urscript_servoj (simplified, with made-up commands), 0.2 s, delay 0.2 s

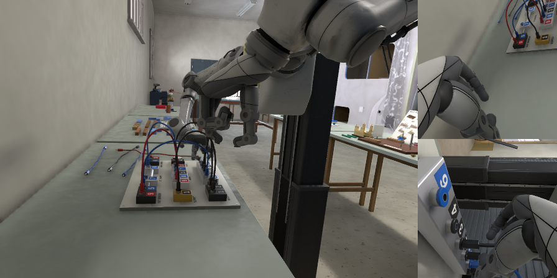R joints 44 68 -103 112 -33 50 -12, 253 -140 86, -1 83 -56, -97 12 19, 13, tips 16 30 122, 18 71 123, 7 48 79, -11 43 72. L joints 88 135 -120 112 -41 50 98, 315 535 303, 0 0 -100, -70 71 0, 12, tips 16 -31 122, 18 -71 123, 6 -47 80, -11 -44 71. Torso joints 862. Base. Camera 419 973 400, -16 -97 -20, -99 15 5
right: servoj([0.7675, 1.1821, -1.8049, 1.9573, -0.5835, 0.8711, -0.2149])
right: rq_move(223)
right: set_thumb([0.016, 0.030, 0.122])
right: set_index([0.018, 0.071, 0.123])
right: set_middle([0.007, 0.048, 0.079])
right: set_ring([-0.011, 0.043, 0.072])
left: servoj([1.5412, 2.3611, -2.0876, 1.9538, -0.7151, 0.8661, 1.7190])
left: rq_move(226)
left: set_thumb([0.016, -0.031, 0.122])
left: set_index([0.018, -0.071, 0.123])
left: set_middle([0.006, -0.047, 0.080])
left: set_ring([-0.011, -0.044, 0.071])
set_torso([0.862])
set_base([0.000, 0.000, 0.0000])

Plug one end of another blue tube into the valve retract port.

right: servoj([0.8368, 1.3013, -1.8181, 1.9786, -0.6188, 0.9701, -0.1655])
right: rq_move(225)
right: set_thumb([0.017, 0.031, 0.122])
right: set_middle([0.007, 0.047, 0.080])
left: servoj([1.5416, 2.3606, -2.0886, 1.9534, -0.7148, 0.8657, 1.7185])
left: rq_move(225)
left: set_thumb([0.017, -0.031, 0.122])
left: set_middle([0.007, -0.047, 0.080])
left: set_ring([-0.011, -0.043, 0.071])
set_base([0.000, 0.000, -0.0002])
